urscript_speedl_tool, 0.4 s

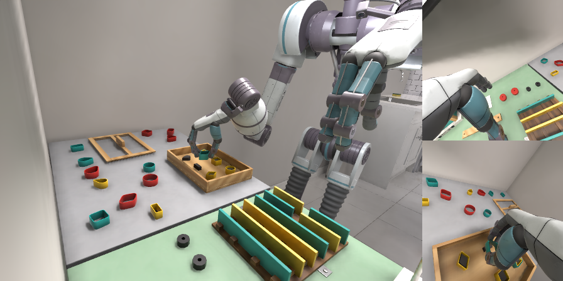R -2 329 779, -1 100 0, -96 -1 26, 29, tips 21 32 153, 34 81 155, 9 83 154. L 228 85 344, 0 100 0, 78 0 63, 119, tips 22 14 152, 30 -130 154, 6 -130 154. Base. Camera 416, 2 34 94, 100 -7 0

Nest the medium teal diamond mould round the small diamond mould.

speedl(in_tool([0.106, -0.092, 0.019, 0.01, 0.00, 0.38]), a=5) # right
rq_move(223) # right
set_thumb([0.000, 0.000, 0.000]) # right
set_index([0.000, 0.000, 0.000]) # right
set_middle([0.000, 0.000, 0.000]) # right
speedl(in_tool([0.000, 0.000, 0.000, 0.00, 0.00, 0.00]), a=5) # left
rq_move(0) # left
set_thumb([0.000, 0.000, 0.000]) # left
set_index([0.000, 0.000, 0.000]) # left
set_middle([0.000, 0.000, 0.000]) # left
set_base([0.000, 0.000, 0.000])
